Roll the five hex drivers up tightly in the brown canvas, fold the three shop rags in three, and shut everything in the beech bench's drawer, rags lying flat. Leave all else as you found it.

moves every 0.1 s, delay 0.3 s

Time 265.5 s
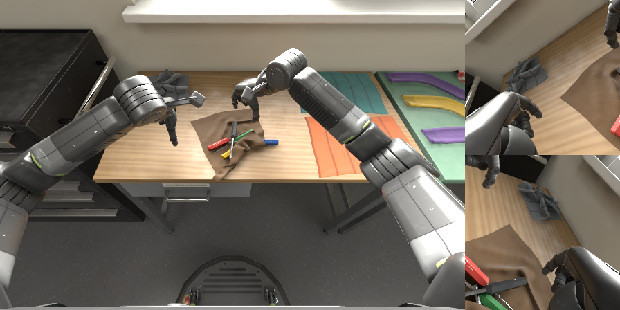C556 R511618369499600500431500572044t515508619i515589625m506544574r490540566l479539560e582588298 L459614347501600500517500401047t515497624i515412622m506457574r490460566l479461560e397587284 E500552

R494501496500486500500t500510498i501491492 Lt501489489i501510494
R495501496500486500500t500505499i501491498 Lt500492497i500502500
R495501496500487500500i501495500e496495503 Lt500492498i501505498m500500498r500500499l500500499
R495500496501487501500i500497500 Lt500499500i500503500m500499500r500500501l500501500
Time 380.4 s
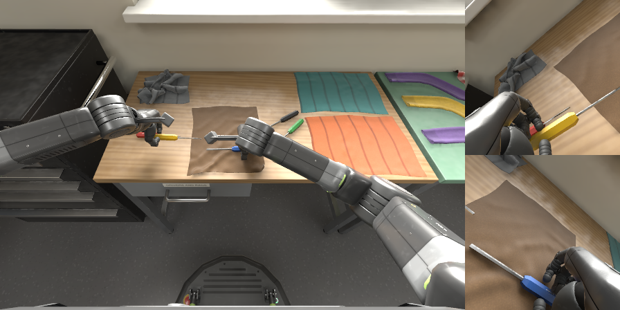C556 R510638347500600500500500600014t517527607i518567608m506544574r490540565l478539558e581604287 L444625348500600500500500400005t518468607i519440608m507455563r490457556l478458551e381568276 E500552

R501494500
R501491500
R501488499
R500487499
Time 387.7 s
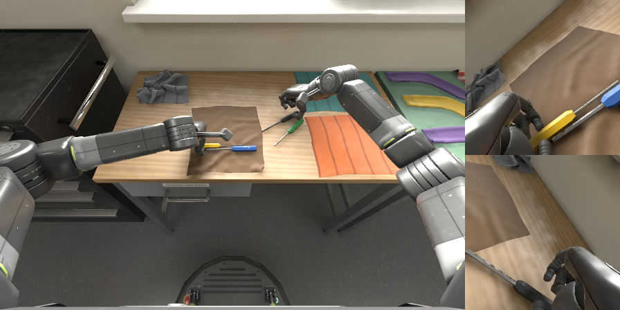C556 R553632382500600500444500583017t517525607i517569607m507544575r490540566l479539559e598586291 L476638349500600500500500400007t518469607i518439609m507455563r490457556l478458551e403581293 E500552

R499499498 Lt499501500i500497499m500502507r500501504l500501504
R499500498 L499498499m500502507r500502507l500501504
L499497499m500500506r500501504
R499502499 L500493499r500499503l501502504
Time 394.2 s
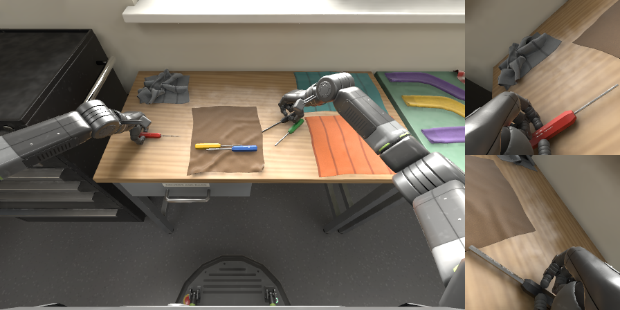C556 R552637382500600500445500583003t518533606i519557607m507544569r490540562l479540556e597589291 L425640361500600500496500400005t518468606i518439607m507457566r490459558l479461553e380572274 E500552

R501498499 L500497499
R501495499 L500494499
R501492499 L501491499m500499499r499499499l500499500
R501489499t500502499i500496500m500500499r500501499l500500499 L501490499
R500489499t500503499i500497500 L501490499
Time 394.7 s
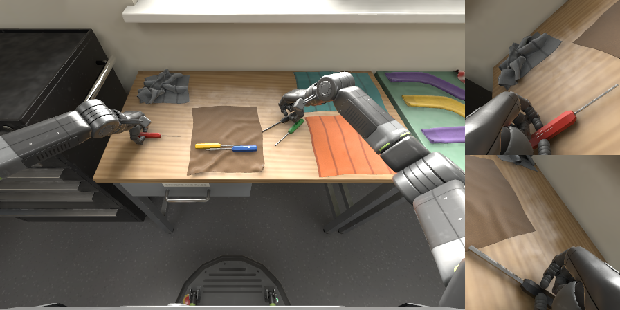C556 R552636381500600500445500583001t518534606i519555607m507544569r490540562l479540556e597588291 L425639361500600500496500400005t518468606i518440607m507456563r490458556l478459551e380571273 E500552

R500490499t500501501i500501502m500500505r500500505l500499504 L500490499
Rt500504501i500499501
Ri500499501
Rt500504501
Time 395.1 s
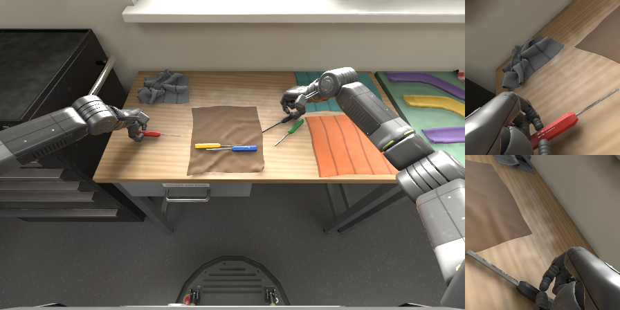C556 R552632381500600500445500583000t518536605i519552607m507544570r490541562l479540556e598587291 L425635361500600500496500400005t518468606i518440608m507455563r490457556l478458551e379570273 E500552

Rt500497500i499507500 L501498499
R501498498t500491500i498512500 L502497499
R502498496500499500500t500488499i498516500 L504496498
R503498493500497500500t500490500 L508495498
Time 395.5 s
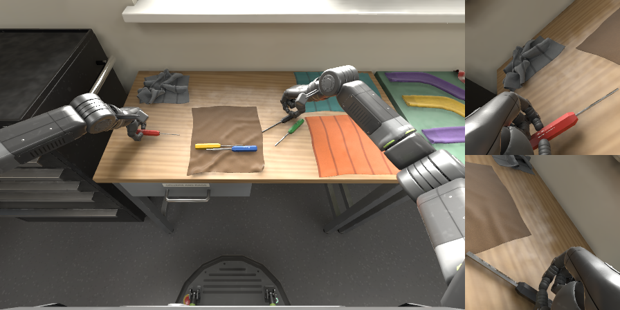C556 R552632381500600500445500583000t518539606i519552608m507544574r490541566l479539559e598587291 L425635361500600500496500400005t518468606i518440608m507455563r489457556l478458551e379570273 E500552

R503499492500496500500t499494501 L510494498500499500500
R504499491500496500500 L511493498
R504498491500496500500 L512492497
R504497491500496500500t500499500 L512492496
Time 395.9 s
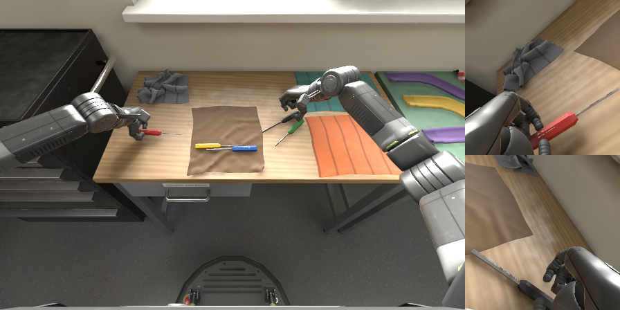C556 R553632379500600500442500581015t517526606i517569608m507544574r490541566l479539559e600587290 L428633360500600500497500400005t518468606i518440608m507455563r489457556l478458551e380570274 E500552

R504497491500496500500 L511493497
R504498490500496500500 L511493497500499500500
R504498491500496500500 L512493497
R504498491500495500500 L512492497
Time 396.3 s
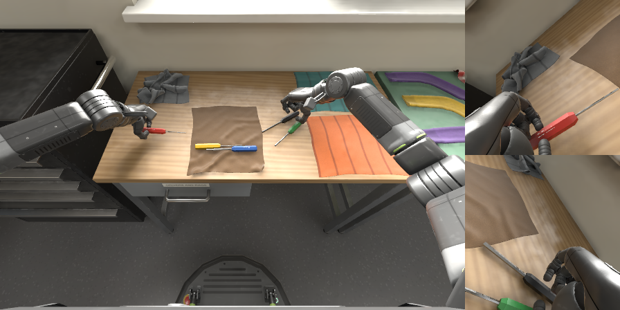C556 R554631376500600500437500578017t517525607i517569608m507544574r490541566l479539559e603587287 L433630359500600500497500400005t518468606i518440608m507455563r489457556l478458551e381570275 E500552

R503498491500495501500 L512492497
R503499491500496500500 L512492497500499500500
R503500492500497500500 L511493497
R503502494500498500500 L511493498
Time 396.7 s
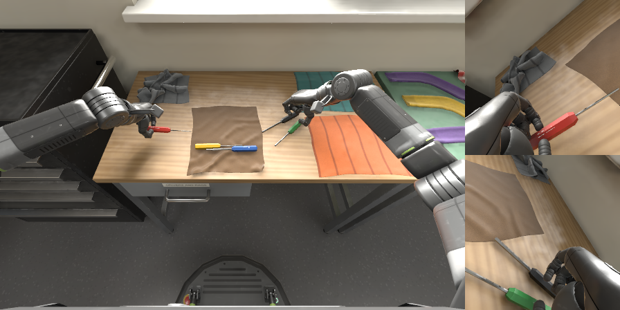C556 R556631373500600501433500574017t517525607i517569608m507544574r490541566l479539559e605587286 L437628359500600500498500400005t518468606i518440608m507455563r489457556l478458551e381570276 E500552

R502505496 L510493498
R500507498499499500500 L507495498
R500509499 L504497498
R500509499
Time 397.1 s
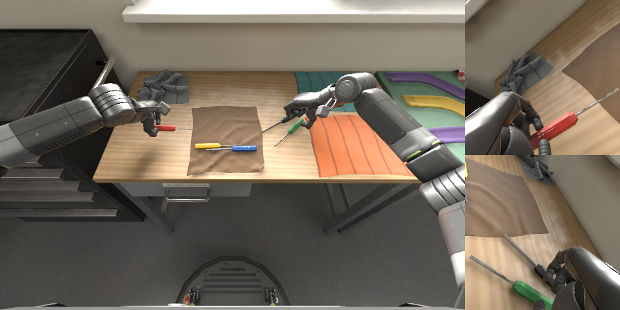C556 R557632370500600501430500571017t517525607i517569608m507544574r490541566l479539559e607588284 L442625358500600500499500400005t518468606i518440608m507455563r489457556l478458551e383570279 E500552

R500509499
R500508499501500500500
R500507499
R500505499
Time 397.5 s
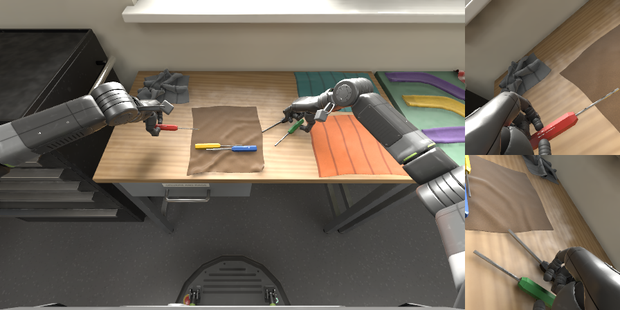C556 R557636370500600499429500571017t517525607i517569608m507544574r490541566l479539559e606589283 L443625357500600500499500400005t518468606i518440608m507455563r489457556l478458551e384570279 E500552

hold
R500500499
hold
hold
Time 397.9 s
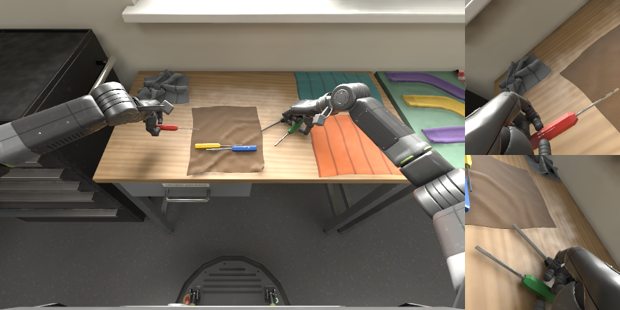C556 R557639370500600500429500571017t517525607i517569608m507544574r490541566l479539559e605590283 L443625357500600500499500400005t518468606i518440608m507455563r489457556l478458551e384570279 E500552

hold
R500499500
R500500500
R500501499
hold
R500500499
R500500499
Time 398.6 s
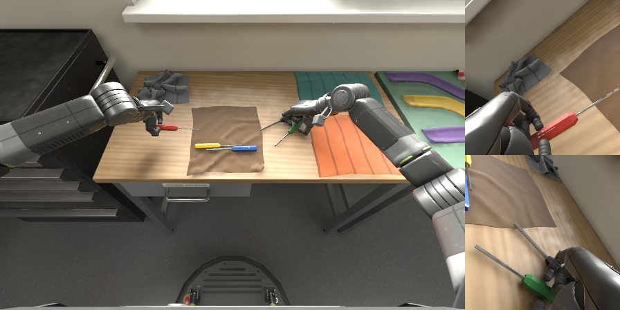C556 R557639370500600500429500571017t517525607i517569608m507544574r490541566l479539559e605590283 L443625357500600500499500400005t518468606i518440608m507455563r489457556l478458551e384570279 E500552

hold
R500500499
hold
hold
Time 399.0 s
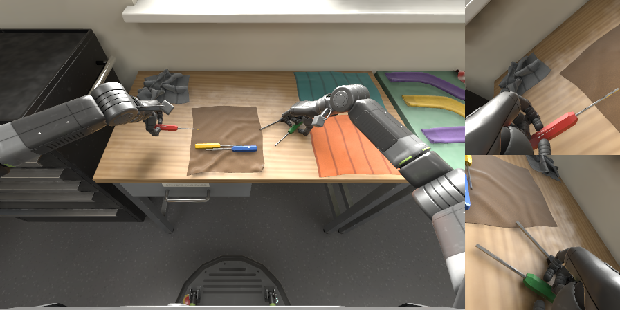C556 R557640370500600500429500571017t517525607i517569608m507544574r490541566l479539559e605591283 L443625357500600500499500400005t518468606i518440608m507455563r489457556l478458551e384570279 E500552

Rt500504500i500496500
Rt501505500i501495500
Ri501495500
Ri500495500
Rt500501500i500495500
Rt500502500i500501500
Rt500499499i500499499
